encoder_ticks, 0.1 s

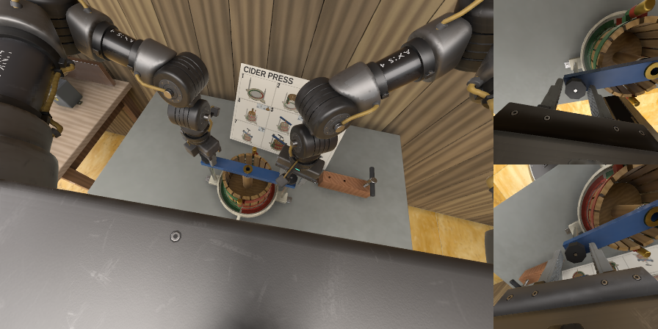R joints 101 5 -120 127 -60 -7 -135, 360 -86 961, 0 0 -100, 31 95 0, 50. L joints 96 26 -115 129 -69 -10 -21, 388 188 959, 0 0 -100, -51 -86 0, 47. Torso joints 822. Base. Camera 112 11 1498, 45 8 -89, 17 -99 0
3200,2109,681,3491,1368,1964,508,50,3143,2343,736,3516,1265,1940,1810,47,822,0,0,2048

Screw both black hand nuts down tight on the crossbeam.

3204,2116,684,3496,1370,1965,500,50,3145,2345,738,3518,1264,1943,1810,50,822,0,0,2048
